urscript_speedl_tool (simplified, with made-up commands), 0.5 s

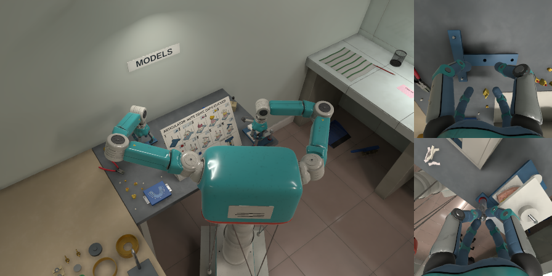R 296 1377 1176, 1 100 -1, 86 0 51, 15, tips 0 -13 122, 15 0 123, 0 16 124, -14 0 123. L -323 1402 1157, 0 100 0, 19 0 98, 58, tips 0 36 123, 36 0 123, 0 -36 124, -36 0 123. Base. Camera 1474, 1 77 64, 100 -2 0

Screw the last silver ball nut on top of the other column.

right: speedl(in_tool([0.000, 0.000, -0.004, -0.01, 0.01, -2.13]), a=5)
right: rq_move(216)
right: set_thumb([0.000, -0.007, 0.001])
right: set_index([0.002, 0.000, 0.000])
right: set_middle([0.000, 0.003, 0.001])
right: set_ring([-0.004, 0.000, 0.000])
left: speedl(in_tool([0.000, 0.000, 0.000, 0.00, 0.00, 0.00]), a=5)
left: rq_move(137)
left: set_thumb([0.000, 0.000, 0.000])
left: set_index([0.000, 0.000, 0.000])
left: set_middle([0.000, 0.000, 0.000])
left: set_ring([0.000, 0.000, 0.000])
set_base([0.000, 0.000, 0.000])
